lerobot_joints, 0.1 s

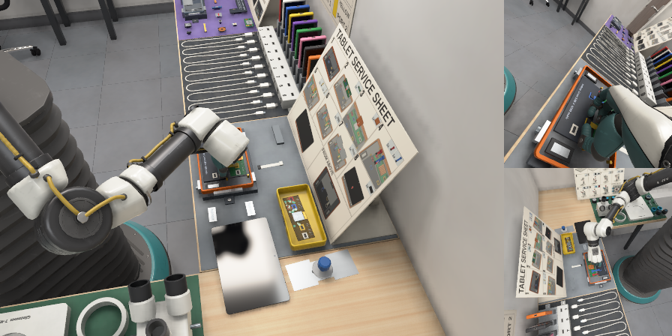R joints -10 48 103 73 -60 -48, 366 -367 779, 0 0 -100, 65 76 0, 5, tips 18 32 106, 18 62 108, 7 43 68, -10 41 59, -22 41 53. Torso joints 372. Base. Camera -60 -851 1541, 48 43 -77, 65 -76 -2
{"j1.pos": -10.3, "j2.pos": 47.6, "j3.pos": 102.7, "j4.pos": 73.1, "j5.pos": -59.9, "j6.pos": -48.4, "grip.pos": 5, "thumb_x.pos": 17.7, "thumb_y.pos": 32.3, "thumb_z.pos": 106.4, "index_x.pos": 18.5, "index_y.pos": 61.7, "index_z.pos": 107.7, "middle_x.pos": 6.7, "middle_y.pos": 43.4, "middle_z.pos": 68.3, "ring_x.pos": -10.3, "ring_y.pos": 40.7, "ring_z.pos": 59.0, "little_x.pos": -22.1, "little_y.pos": 40.5, "little_z.pos": 53.2, "t1.pos": 372.3, "forward.pos": 0.0, "left.pos": 0.0, "turn_left.pos": 0.0}

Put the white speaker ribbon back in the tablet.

{"j1.pos": -10.3, "j2.pos": 47.7, "j3.pos": 102.7, "j4.pos": 73.1, "j5.pos": -59.9, "j6.pos": -48.4, "grip.pos": 6, "thumb_x.pos": 17.7, "thumb_y.pos": 32.3, "thumb_z.pos": 106.3, "index_x.pos": 18.5, "index_y.pos": 61.8, "index_z.pos": 107.7, "middle_x.pos": 6.7, "middle_y.pos": 43.6, "middle_z.pos": 69.9, "ring_x.pos": -10.4, "ring_y.pos": 40.8, "ring_z.pos": 61.0, "little_x.pos": -21.4, "little_y.pos": 40.8, "little_z.pos": 54.7, "t1.pos": 372.3, "forward.pos": 0.0, "left.pos": 0.0, "turn_left.pos": 0.0}
